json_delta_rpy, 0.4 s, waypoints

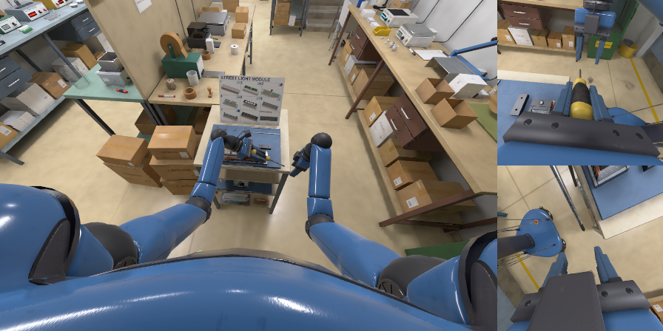R 548 -179 132, 0 25 -97, 97 -24 -6, 53. L 572 -13 189, 0 -86 -52, -100 5 -7, 30. Base. Camera 100 7 845, 53 5 -84, 9 -100 0

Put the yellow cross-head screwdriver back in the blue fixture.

{"right": {"position": {"x": 18.1, "y": 114.2, "z": 63.9}, "rotation": {"roll": 10.5, "pitch": -6.4, "yaw": 13.1}}, "left": {"position": {"x": -2.7, "y": 0.2, "z": -26.5}, "rotation": {"roll": -0.8, "pitch": 3.7, "yaw": 2.8}, "grip": 0.01}, "base": {"forward": -0.1, "left": 0.0, "turn_left": 0.0}}
